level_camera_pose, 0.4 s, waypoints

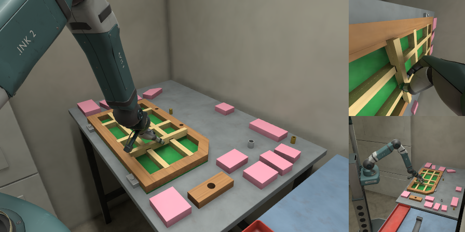R -78 482 708, 64 73 24, -55 21 81, 6, tips 15 33 124, 15 63 125, 7 44 64. Base. Camera 524, -2 48 88, 100 5 0
R480621427564573524445521581006t500500500i500500500m500500500 B500500500

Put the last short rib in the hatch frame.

R480622427564573524445521581000t501507498i501493498m500500501
